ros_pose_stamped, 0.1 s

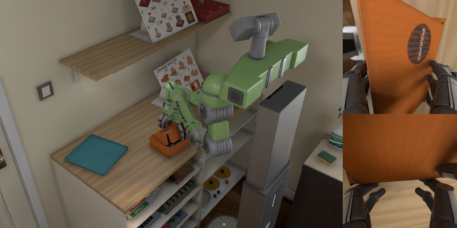R 581 -72 44, 1 14 -99, 5 99 14, 70, tips 19 -43 147, 18 43 147, -18 43 146, -18 -42 146. L 463 -2 99, 8 -1 -100, 100 -5 8, 125, tips 18 72 147, 18 -70 147, -18 -70 147, -18 72 147. Base. Camera -556 1209 1357, 53 -61 -58, -76 -65 0
right_pose: {position: {x: 0.5814, y: -0.0723, z: 0.0444}, orientation: {x: 0.024, y: 0.997, z: 0.069, w: 0.003}}
right_gripper: {position: 0.0699}
right_thumb: {thumb_x: 0.0188, thumb_y: -0.0429, thumb_z: 0.1468}
right_index: {index_x: 0.0184, index_y: 0.0430, index_z: 0.1468}
right_middle: {middle_x: -0.0184, middle_y: 0.0431, middle_z: 0.1462}
right_ring: {ring_x: -0.0184, ring_y: -0.0424, ring_z: 0.1463}
left_pose: {position: {x: 0.4632, y: -0.0025, z: 0.0995}, orientation: {x: 0.722, y: 0.690, z: 0.026, w: 0.030}}
left_gripper: {position: 0.1255}
left_thumb: {thumb_x: 0.0180, thumb_y: 0.0719, thumb_z: 0.1466}
left_index: {index_x: 0.0184, index_y: -0.0696, index_z: 0.1470}
left_middle: {middle_x: -0.0184, middle_y: -0.0700, middle_z: 0.1472}
left_ring: {ring_x: -0.0184, ring_y: 0.0721, ring_z: 0.1468}
base: {forward: 0.0000, left: 0.0000, turn_left: 0.000}

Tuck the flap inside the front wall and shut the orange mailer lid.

right_pose: {position: {x: 0.5806, y: -0.0714, z: 0.0436}, orientation: {x: 0.022, y: 0.997, z: 0.069, w: 0.003}}
right_gripper: {position: 0.0712}
right_thumb: {thumb_x: 0.0189, thumb_y: -0.0429, thumb_z: 0.1468}
right_index: {index_x: 0.0184, index_y: 0.0444, index_z: 0.1467}
right_middle: {middle_x: -0.0184, middle_y: 0.0434, middle_z: 0.1462}
left_pose: {position: {x: 0.4654, y: -0.0027, z: 0.1010}, orientation: {x: 0.722, y: 0.690, z: 0.028, w: 0.030}}
left_gripper: {position: 0.1243}
left_thumb: {thumb_x: 0.0179, thumb_y: 0.0715, thumb_z: 0.1469}
left_index: {index_x: 0.0184, index_y: -0.0699, index_z: 0.1467}
left_ring: {ring_x: -0.0184, ring_y: 0.0686, ring_z: 0.1468}
